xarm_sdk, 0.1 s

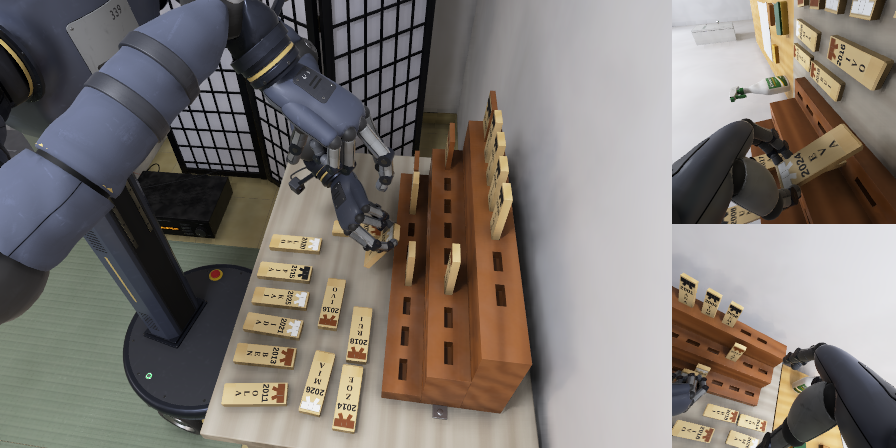R 540 -102 1205, 0 -1 -100, 100 0 0, 96, tips 15 -12 123, 24 105 124, 6 106 125, -10 40 67, -21 39 59. L 575 33 933, 82 17 -55, -21 98 -1, 30, tips 15 -24 124, 24 -69 125, 6 -69 125, -10 -42 56, -22 -42 51. Base. Camera 708 -489 1585, -27 60 -76, 93 36 -5
right.set_servo_cartesian([540.3, -102.4, 1205.1, -179.9, 0.3, 90.0])
right.set_gripper_position(850)
right.move_thumb(15.0, -12.3, 123.0)
right.move_index(23.7, 105.4, 124.3)
right.move_middle(6.1, 106.3, 125.3)
right.move_ring(-10.2, 40.3, 66.7)
right.move_little(-21.1, 38.8, 59.4)
left.set_servo_cartesian([575.1, 32.8, 932.8, -179.0, 56.9, -166.8])
left.set_gripper_position(266)
left.move_thumb(15.1, -24.1, 124.0)
left.move_index(23.8, -69.1, 125.3)
left.move_middle(5.9, -69.2, 124.8)
left.move_ring(-10.4, -42.3, 56.0)
left.move_little(-22.1, -42.1, 51.0)
base.move(0.0, 0.0, 0.0)

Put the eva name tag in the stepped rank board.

right.set_servo_cartesian([540.4, -102.2, 1205.2, -179.9, 0.2, 90.0])
right.move_thumb(14.9, -12.0, 123.1)
right.move_index(23.8, 105.4, 124.3)
right.move_middle(5.4, 106.3, 125.3)
right.move_ring(-10.2, 40.4, 66.2)
right.move_little(-20.8, 38.8, 59.4)
left.set_servo_cartesian([592.8, 2.4, 941.9, -178.1, 66.8, -166.5])
left.set_gripper_position(137)
left.move_thumb(18.2, -54.3, 113.0)
left.move_index(22.0, -53.2, 120.6)
left.move_middle(5.5, -55.6, 119.1)
left.move_ring(-10.6, -42.5, 55.9)
left.move_little(-21.4, -41.3, 51.5)
base.move(-0.1, -0.1, 0.0)
